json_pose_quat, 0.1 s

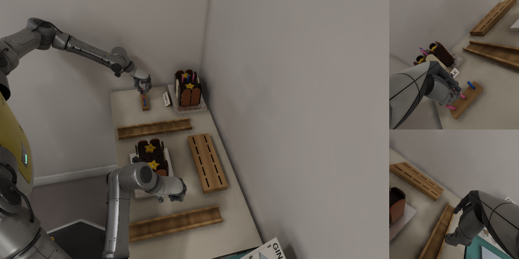R 509 -197 189, 0 0 -100, 98 -21 0, 38, tips 12 13 134, 16 88 135, 7 47 80, -11 43 71. L 633 486 86, 0 0 -100, -89 45 0, 0, tips 17 -43 134, 26 -56 135, 7 -58 136, -11 -44 66. Base. Camera 314 -623 1105, 34 56 -75, 90 -44 8
{"right": {"position": [0.509, -0.197, 0.189], "rotation": [0.001, 0.777, 0.630, 0.001], "gripper": 0.038, "thumb": [0.012, 0.013, 0.134], "index": [0.016, 0.088, 0.135], "middle": [0.007, 0.047, 0.080], "ring": [-0.011, 0.043, 0.071]}, "left": {"position": [0.633, 0.486, 0.086], "rotation": [0.000, 0.524, -0.852, -0.002], "gripper": 0.000, "thumb": [0.017, -0.043, 0.134], "index": [0.026, -0.056, 0.135], "middle": [0.007, -0.058, 0.136], "ring": [-0.011, -0.044, 0.066]}, "base": [0.000, 0.000, 0.000]}

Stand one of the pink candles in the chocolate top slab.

{"right": {"thumb": [0.013, 0.013, 0.134], "index": [0.016, 0.089, 0.135], "middle": [0.006, 0.047, 0.080], "ring": [-0.011, 0.044, 0.071]}, "left": {"position": [0.631, 0.471, 0.122], "rotation": [0.001, 0.502, -0.865, -0.001], "thumb": [0.018, -0.048, 0.133], "index": [0.025, -0.053, 0.134], "middle": [0.007, -0.054, 0.134], "ring": [-0.011, -0.045, 0.064]}}
